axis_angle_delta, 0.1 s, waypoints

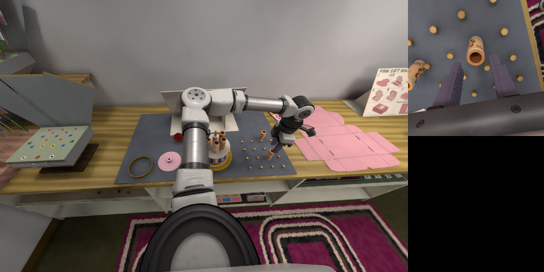R 620 -355 105, 0 0 -100, -98 20 0, 36. Base. Head -3 48. Camera 249 -4 613, 67 -3 -74, -5 -100 0

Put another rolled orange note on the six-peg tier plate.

position: 0.0 0.0 -2.5; rotation: 0.27 0.34 0.90 0.6
base: 0.0 0.0 0.0
head: -0.6 0.2
